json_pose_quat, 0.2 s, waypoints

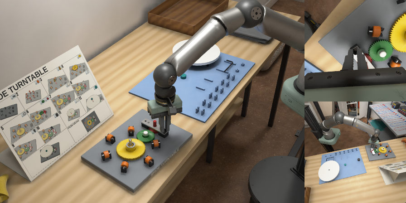R 690 -91 58, 0 0 -100, 98 -17 0, 9. Base. Camera 1254 827 1003, -39 -69 -61, -87 50 -1
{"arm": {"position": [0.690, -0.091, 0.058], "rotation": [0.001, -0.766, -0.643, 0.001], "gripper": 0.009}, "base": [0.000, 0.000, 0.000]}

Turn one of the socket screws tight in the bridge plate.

{"arm": {"position": [0.690, -0.092, 0.058], "rotation": [0.001, -0.899, -0.438, 0.000], "gripper": 0.000}}
